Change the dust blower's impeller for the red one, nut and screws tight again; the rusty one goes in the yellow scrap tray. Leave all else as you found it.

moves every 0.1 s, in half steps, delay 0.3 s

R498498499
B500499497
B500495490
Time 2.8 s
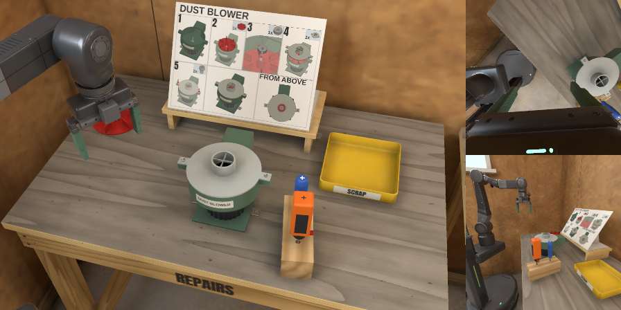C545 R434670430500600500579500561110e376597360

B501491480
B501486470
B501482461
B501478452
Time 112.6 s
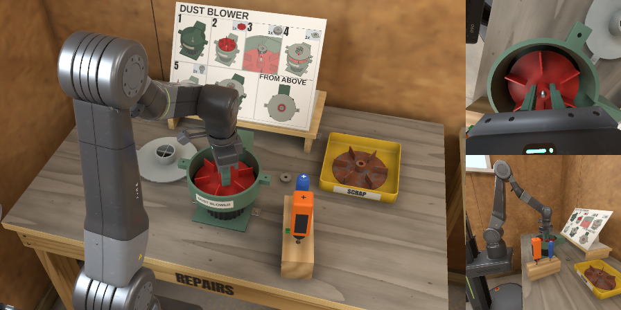C545 R489723453500600499474501597026e451601396

R498500499500500500510
hold
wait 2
R498498499
R500482497
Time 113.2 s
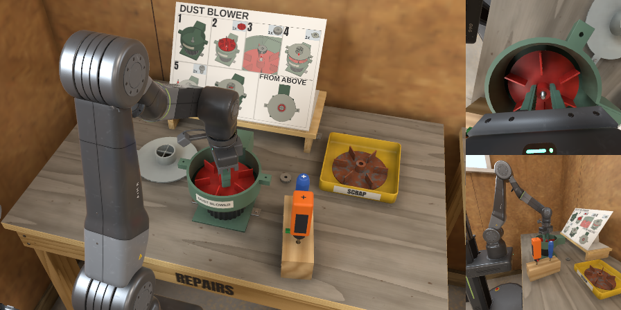C545 R489723453500600500474500597032e451601397

R500464497
R504442501
R515428507500500500508
R540438520
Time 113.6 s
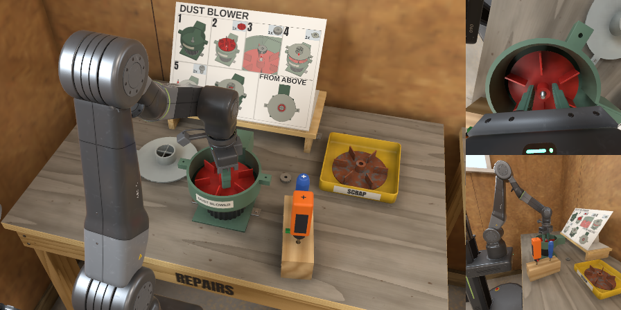C545 R489722453500600499474500597036e451601396

R564458535
R579486545
R585506548
R585522545
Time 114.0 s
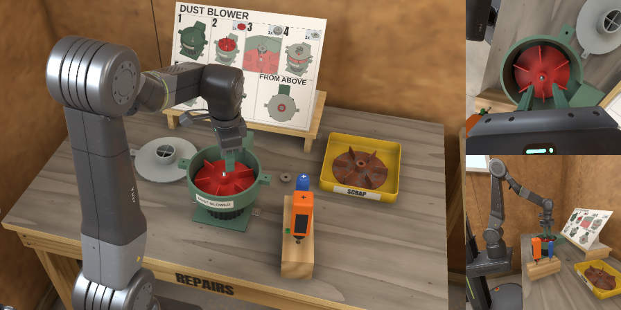C545 R493709455500600500474500597036e450599391

R580532541
R570546538
R561560533
R546570526
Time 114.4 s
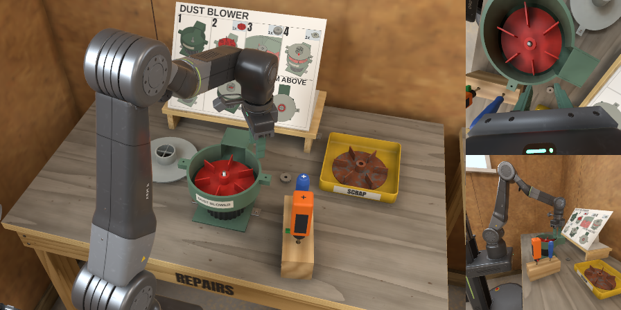C545 R512709465499600499474500597044e460605404

R534576518
R522580511
R512578505
R503560503
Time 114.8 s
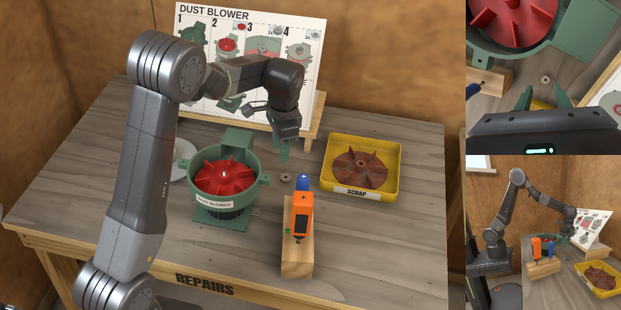C545 R526722473499600499474501597044e471614417

R500540500
R498518499
R498504499
hold
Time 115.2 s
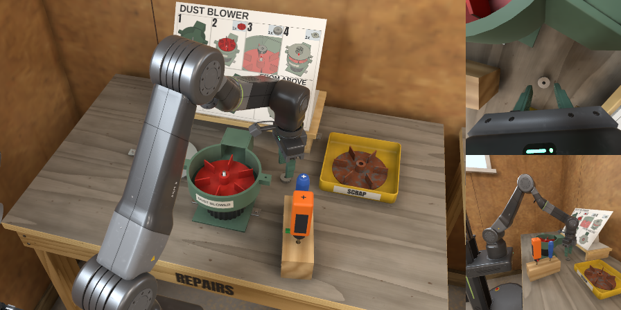C545 R529738474500600499474501597044e478621425

hold
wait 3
R498512499
R500526500
R500530500
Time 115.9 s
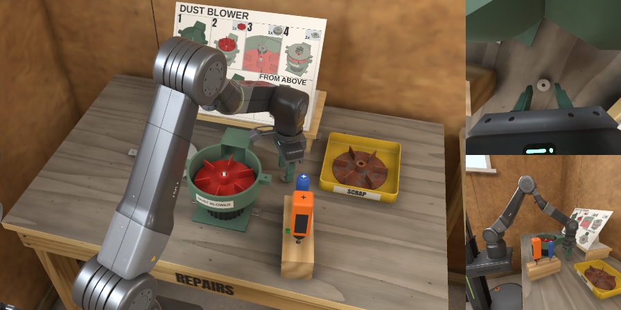C545 R530741474500600500474500597044e478622426

R498526499
R497516497
hold
hold
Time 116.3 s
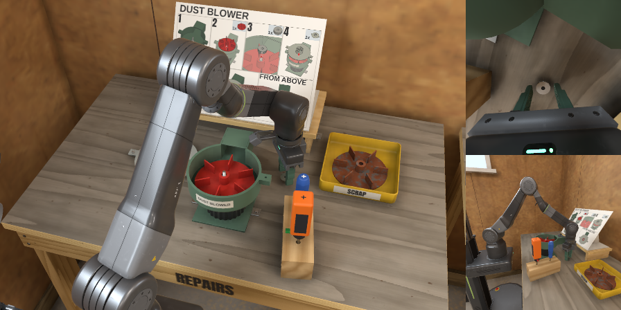C545 R530746475500600500474500597044e480625428

R498496499500500500460
R498498499500500500460
R498498499500500500460
hold
hold
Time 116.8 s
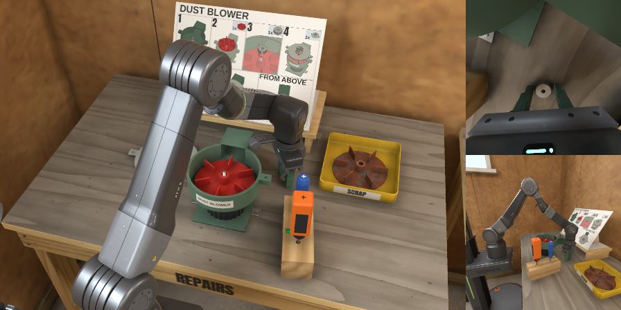C545 R530748475500600499474500597044e480626429

hold
R498498499501500498463
hold
hold
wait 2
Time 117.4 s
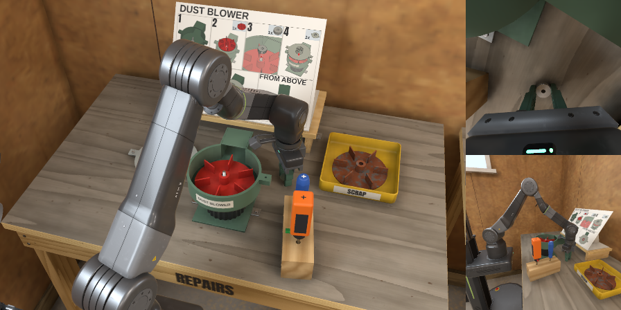C545 R530748475500600500474500597028e480626428

hold
R498480499
R498460496500496500500
R494436485500488500500
R491418474500484500500
R485410464500480500500
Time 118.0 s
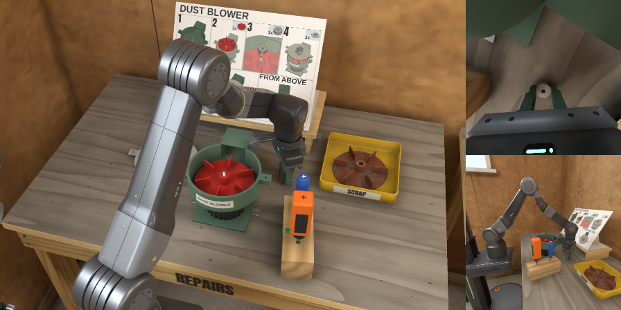C545 R530745475500600500474500596028e480625428

R478410461500478500500
R467410462499480502500
R457412467499480502500
R442426470500478500500
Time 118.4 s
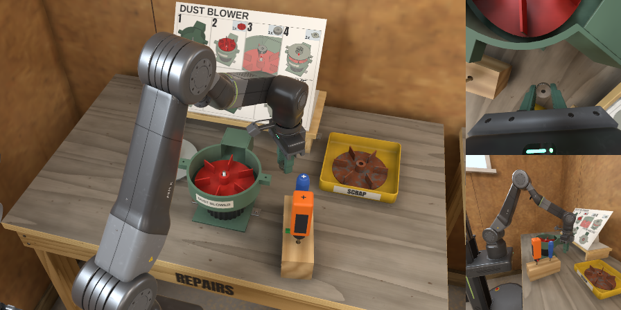C545 R527728469500600500461500592028e474616418

R426442473500478500500
R412468471499478502500
R406492469499480502500
R408510470500480500500
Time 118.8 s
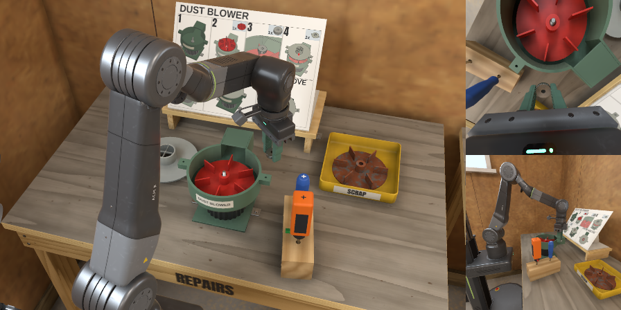C545 R517710462500600500447500585028e463606404

R416518472500482500500
R438516477500486500500
R460512485502490501500
R480506493
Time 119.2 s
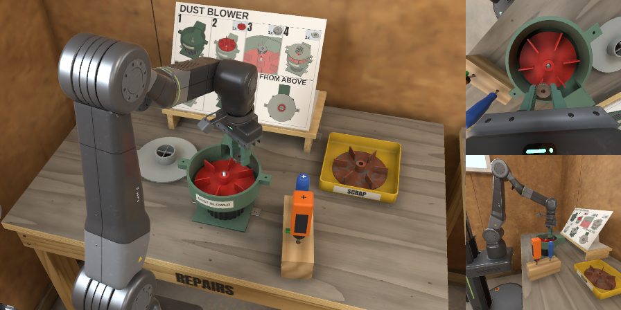C545 R497709455501600500434500575028e452600394

hold
hold
hold
hold
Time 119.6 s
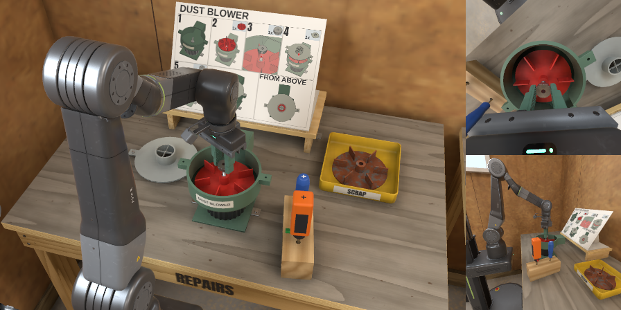C545 R489712453500600501430500571028e448599390

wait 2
R500506497
R498514496
R497518497
R498516499
R500512500
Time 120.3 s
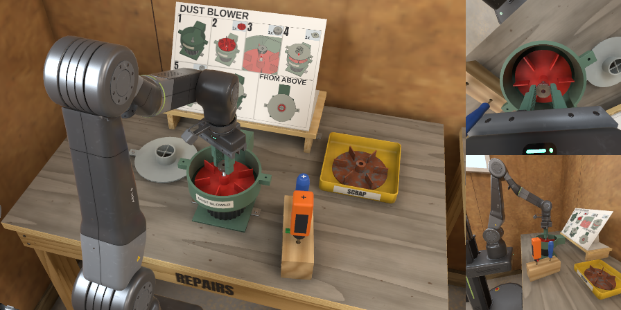C545 R489713453500600500430500571028e449599390

R500508500
hold
hold
R498502499500544500500
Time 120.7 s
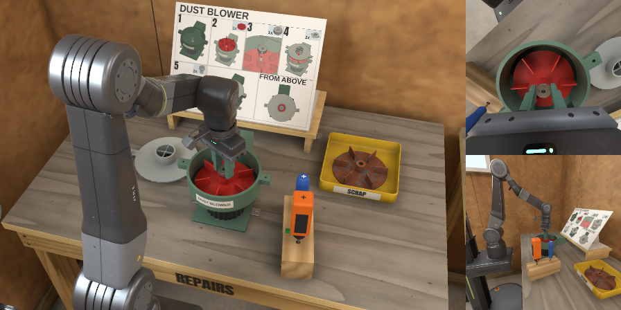C545 R489716452500600500430500571028e449600392

R498502499500588500500
R498502499500602500500
R498502499500604500500
R500502497500606500500
R500502497502606501500
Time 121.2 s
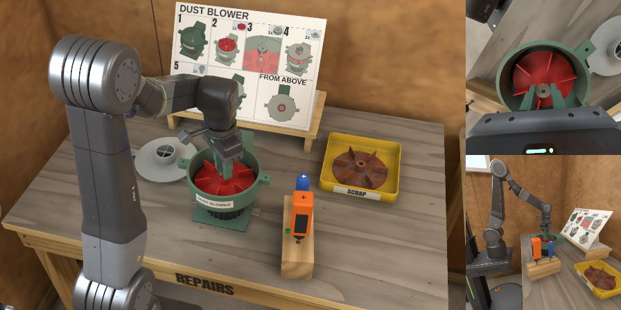C545 R489716453500600500456500590028e449600392

R500502497502606501500
R500502497500606500500
R500502497500604500500
R500502497500604500500
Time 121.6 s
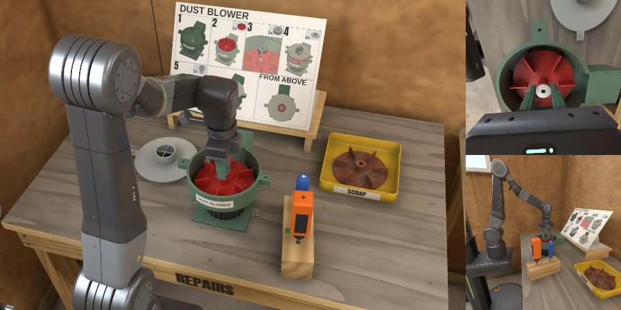C545 R489716453500600500533500594028e449600392

R498502496500606500500
R498502496500606500500
R498502496500606500500
R498502496500606500500
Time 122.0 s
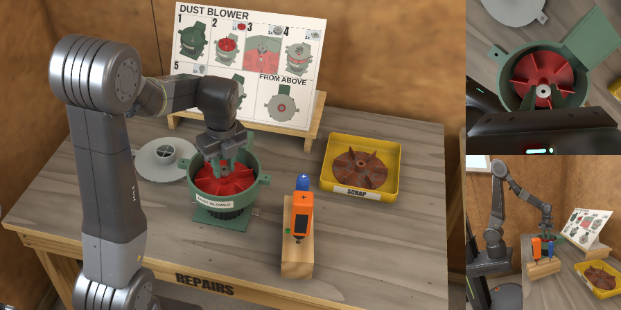C545 R489716453500600500591500542028e449600392

R498502496502604501500
R498502496502604501500
R498502496499606502500
R497500497499606502500
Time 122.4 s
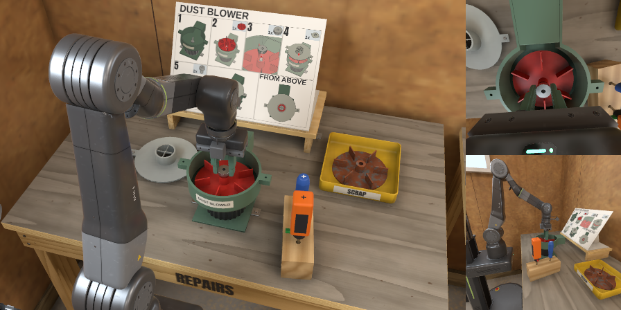C545 R489716453500600500593500464028e449600392

R497500497500606503500
R497500497502604501500
R497500497500604500500
R497500497500606500500
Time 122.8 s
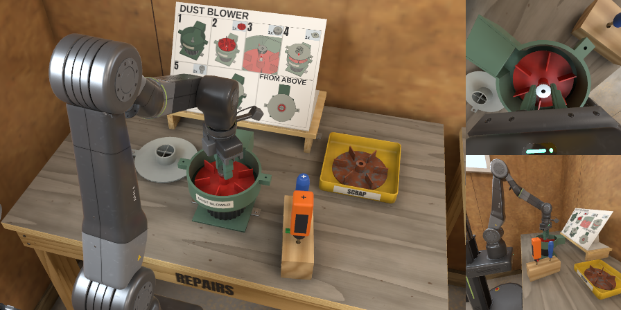C545 R489716453500600500540500408028e449600392

R497500497502606501500
R497500497502604501500
R497500497500604500500
R497500497500606500500
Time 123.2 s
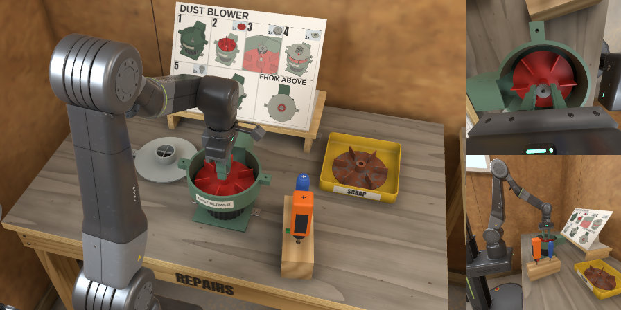C545 R489716453500600500462500407028e449600392

R498500499502606501500
R498500499500596500510
R498500499500552500500
R498500499500504500500
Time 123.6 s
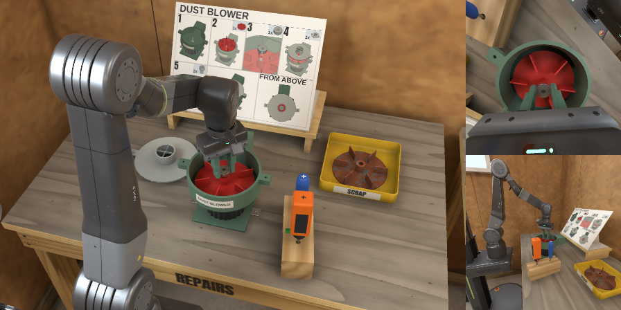C545 R489716452500600500408500462028e449600392

R498504499500478500500
R498508499500462500500
R500504500500434500500
R498500499500408500500
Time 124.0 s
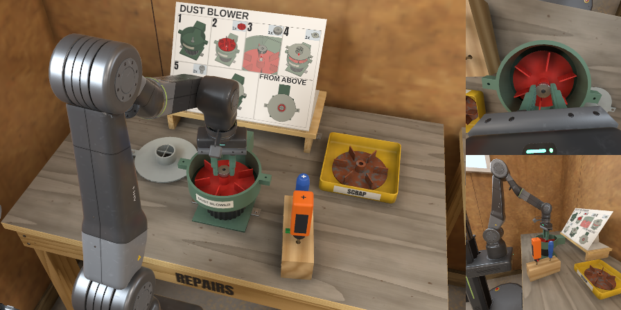C545 R489716452500600500400500502035e449600392

R498500499500396500500
R498500499500394500500
R500498500500394500500
R500498500500394500500
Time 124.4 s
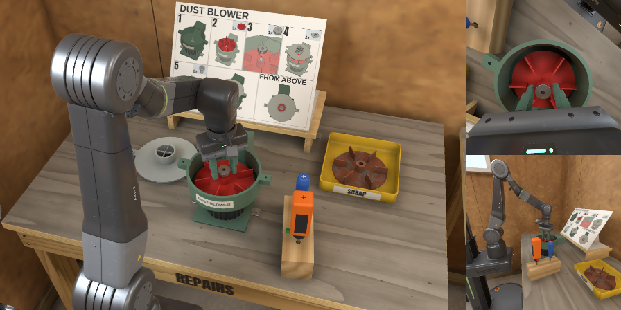C545 R489717452500600500411500455038e450600393

R498500499500394500500
R498500499500394500500
R500498497500394500500
R500498497500394500500
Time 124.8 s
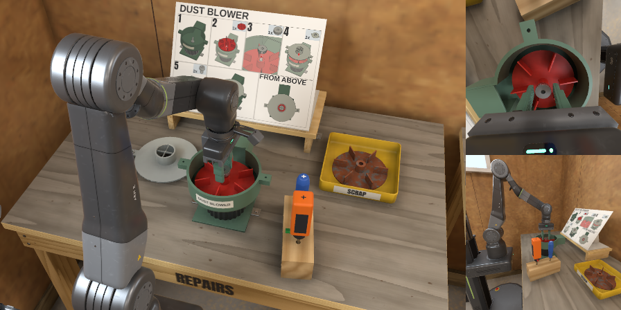C545 R489717453500600500471500404038e450600393

R498500499500394500500
R500500500500394500500
R500500500500394500500
R498498499500394500500
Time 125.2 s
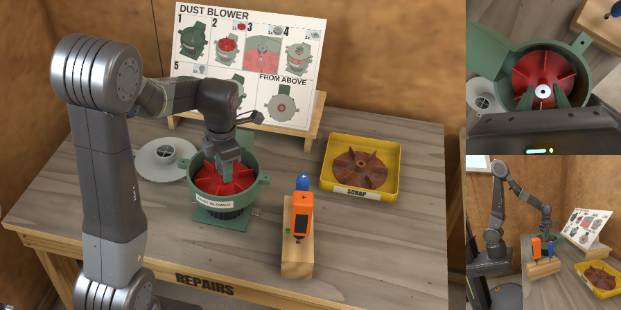C545 R489717452500600500550500413038e450600393

R498498499500394500500
R500500500501394498500
R501500498501394498500
R500498497498394499500
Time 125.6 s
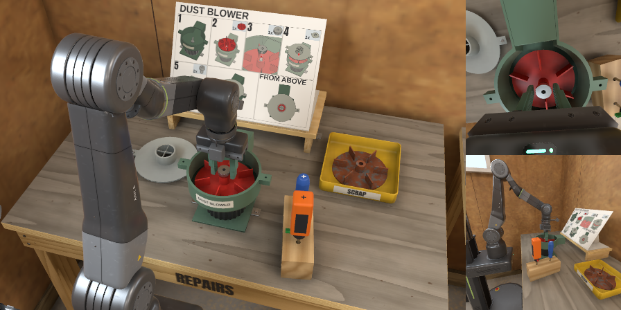C545 R489717452500600500597500477038e450600393

R498498499498394499500
R498500499500394500500
R498500499500394500500
R500500500500394500500
